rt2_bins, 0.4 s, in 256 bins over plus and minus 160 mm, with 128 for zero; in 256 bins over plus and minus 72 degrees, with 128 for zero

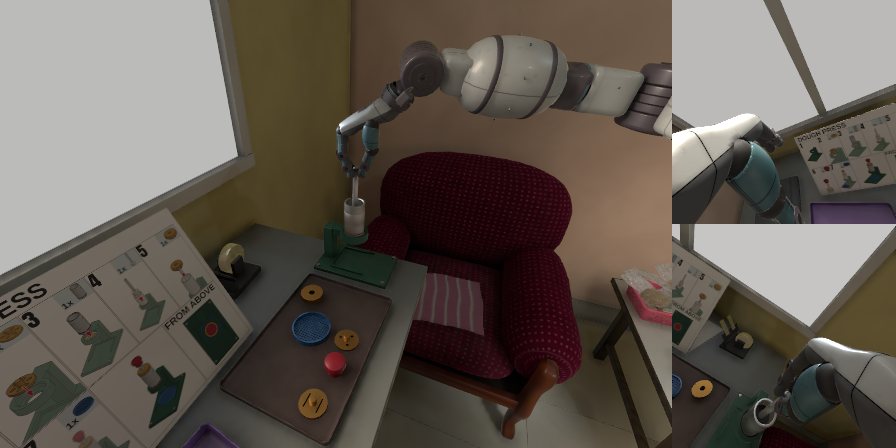R 525 -707 291, 1 0 -100, 95 -30 1, 1, tips 22 47 153, 33 68 154, 8 70 154. L 761 -54 503, 0 0 -100, -100 0 0, 119, tips 22 14 152, 30 -130 154, 6 -130 154. Camera 473 1 584, 12 -84 -53, -99 -14 -1

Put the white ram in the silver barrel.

0 128 128 106 128 128 128 255 127 128 128 128 128 128 128 128 127 128 128 128 128 128 128 0 128 128 128 128 128 128 128 128 128
